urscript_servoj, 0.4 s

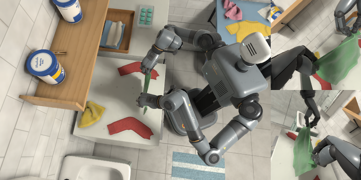R joints 25 54 4 143 67 -98 29, 463 -196 1120, 9 4 -100, 89 46 10, 0, tips 20 42 122, 25 59 125, 6 56 124, -13 51 121. L joints 63 38 -40 118 55 -86 39, 550 -31 1118, 8 -6 -99, -79 61 -10, 0, tips 17 -44 121, 24 -57 124, 6 -57 123, -13 -53 121. Torso joints 637. Base. Camera 692 213 2095, -11 -31 -94, -94 34 0
servoj([0.4311, 0.9396, 0.0748, 2.5042, 1.1720, -1.7142, 0.5095]) # right
rq_move(255) # right
set_thumb([0.020, 0.042, 0.122]) # right
set_index([0.025, 0.059, 0.125]) # right
set_middle([0.006, 0.056, 0.124]) # right
set_ring([-0.013, 0.051, 0.121]) # right
servoj([1.0938, 0.6667, -0.6936, 2.0531, 0.9587, -1.4960, 0.6743]) # left
rq_move(255) # left
set_thumb([0.017, -0.044, 0.121]) # left
set_index([0.024, -0.057, 0.124]) # left
set_middle([0.006, -0.057, 0.123]) # left
set_ring([-0.013, -0.053, 0.121]) # left
set_torso([0.637])
set_base([0.000, 0.000, 0.0000])

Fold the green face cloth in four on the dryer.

servoj([0.3756, 0.7142, 0.0546, 2.5051, 0.9797, -1.8151, 0.3835]) # right
set_thumb([0.021, 0.065, 0.110]) # right
set_index([0.023, 0.041, 0.118]) # right
set_middle([0.006, 0.049, 0.120]) # right
servoj([1.0490, 0.6600, -0.7379, 2.0493, 0.9022, -1.4481, 0.6715]) # left
set_thumb([0.021, -0.067, 0.110]) # left
set_index([0.023, -0.040, 0.117]) # left
set_middle([0.006, -0.050, 0.120]) # left
